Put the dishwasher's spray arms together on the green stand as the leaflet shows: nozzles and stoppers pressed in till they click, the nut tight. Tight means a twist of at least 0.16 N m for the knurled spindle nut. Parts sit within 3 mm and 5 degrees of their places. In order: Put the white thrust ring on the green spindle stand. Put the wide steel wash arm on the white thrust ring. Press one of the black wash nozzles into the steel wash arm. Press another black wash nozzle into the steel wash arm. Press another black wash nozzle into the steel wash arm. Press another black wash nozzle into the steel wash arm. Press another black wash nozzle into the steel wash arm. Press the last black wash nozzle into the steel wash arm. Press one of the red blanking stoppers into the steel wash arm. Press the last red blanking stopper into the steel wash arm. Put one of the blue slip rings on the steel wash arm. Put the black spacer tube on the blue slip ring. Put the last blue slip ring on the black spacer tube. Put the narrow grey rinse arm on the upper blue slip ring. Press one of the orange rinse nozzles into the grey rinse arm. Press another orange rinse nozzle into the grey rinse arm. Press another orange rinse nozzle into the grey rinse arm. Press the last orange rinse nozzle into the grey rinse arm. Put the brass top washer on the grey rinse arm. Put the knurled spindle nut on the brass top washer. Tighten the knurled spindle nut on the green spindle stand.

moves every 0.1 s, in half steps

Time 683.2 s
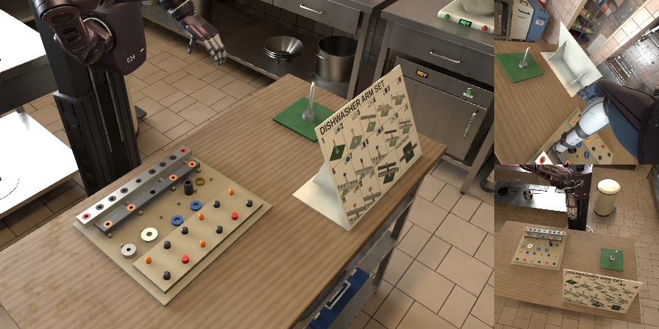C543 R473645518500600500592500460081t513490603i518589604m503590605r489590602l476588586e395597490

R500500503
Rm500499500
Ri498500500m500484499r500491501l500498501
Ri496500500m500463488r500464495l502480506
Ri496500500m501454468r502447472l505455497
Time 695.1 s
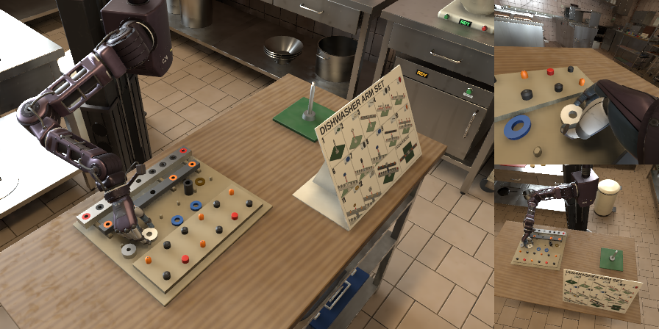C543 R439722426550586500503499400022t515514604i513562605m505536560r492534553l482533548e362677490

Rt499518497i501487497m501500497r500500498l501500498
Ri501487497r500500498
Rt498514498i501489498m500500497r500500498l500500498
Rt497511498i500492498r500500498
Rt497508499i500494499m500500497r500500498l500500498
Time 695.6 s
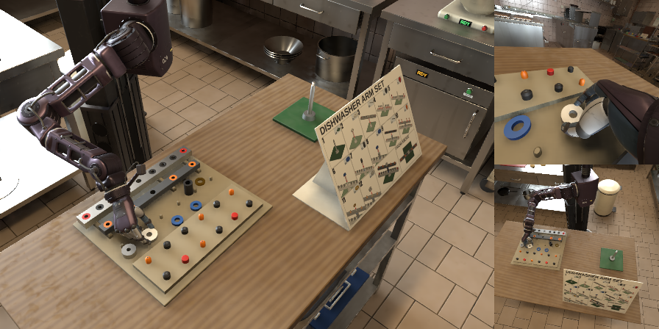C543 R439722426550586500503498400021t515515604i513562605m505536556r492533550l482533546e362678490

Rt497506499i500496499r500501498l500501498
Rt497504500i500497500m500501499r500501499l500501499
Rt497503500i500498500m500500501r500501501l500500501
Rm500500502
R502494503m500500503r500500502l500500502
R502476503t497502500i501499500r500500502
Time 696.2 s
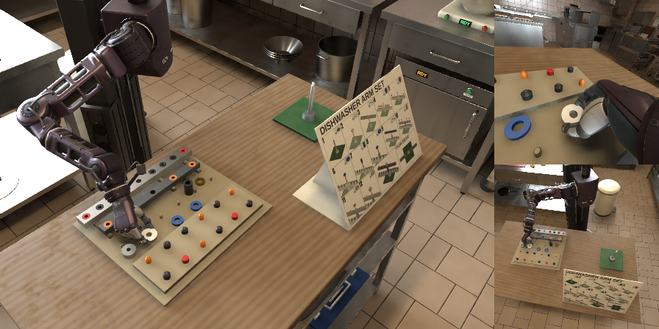C543 R439722426550587500503498400023t513515605i513563605m505537557r492534551l482534546e361677490

R510458508m500500502l500500502
R521446517500498500500i500499500m500500502r500500502
R545450535500494500500m500500502
R569462555500490500500t501502500l501499501
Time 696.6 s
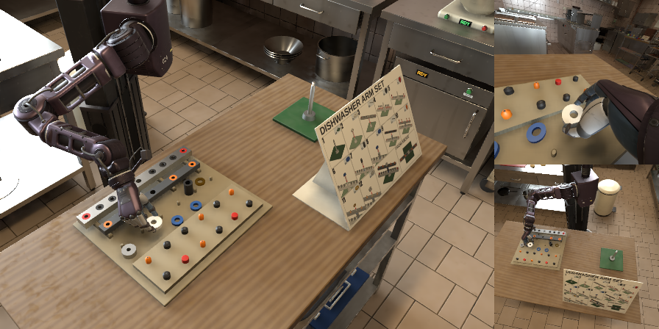C543 R444712431550587501505498400023t512515605i513564606m505537560r492534553l482534548e361674488

R587472567500488500500i500499500m500500501r500500501
R592476571500488500500m500500501e543508464
R595476573500486500500
R593476573500486500500
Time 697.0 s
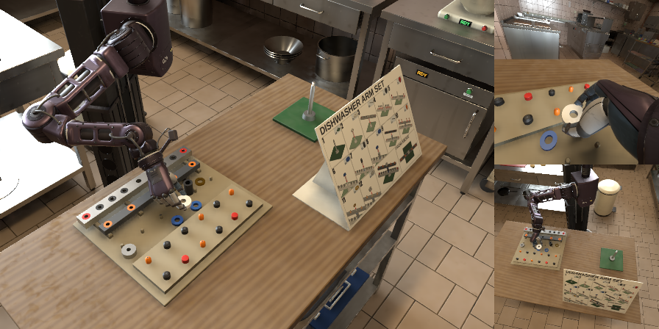C543 R462707444550587505514498401023t513515605i513564606m505537561r492534554l482533549e369675481

R591476574500486500500l500500501
R590476572500488500500e575454439
R590476572500488500500e585432437
R591476574500486500500e598420441
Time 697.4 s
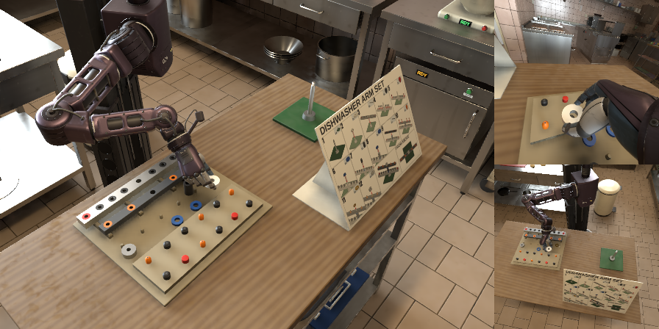C543 R480702458549587509522498402023t513515605i513564606m505537561r492534554l482533549e384666469

R590476576501486502500e606428450
R590478579501486502500m500500501e612442462
R587476581500486500500
R584474581500486500500r500500501
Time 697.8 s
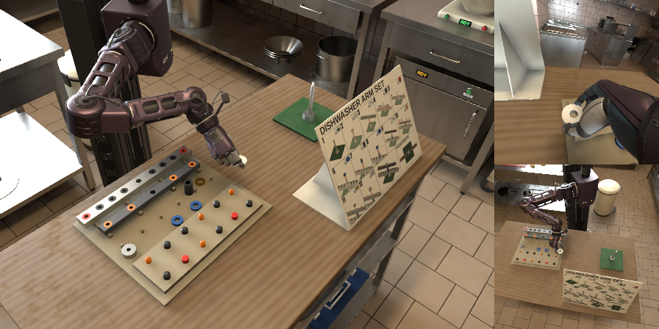C543 R498698474548587514531498405023t513515605i513564606m505537561r492534554l482533549e407654461

R579474581500486500500
R577474585502486499500
R575474589502486499500
R573474590500486500500e609460525
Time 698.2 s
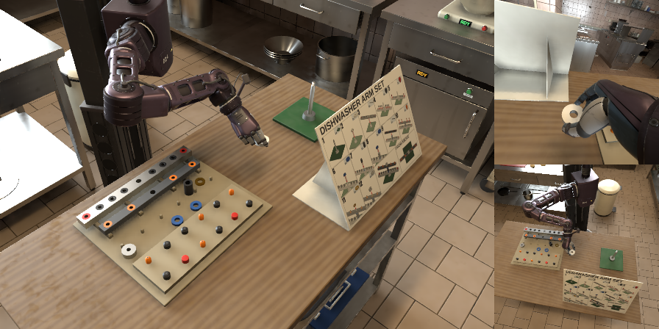C543 R513693491546587519540499408023t513515605i513564606m505537562r492534555l482533550e430645461

R572474592500486500500e605458533
R570474593499486498500
R567474595499486498500e593456548
R562474595500486500500e590456558
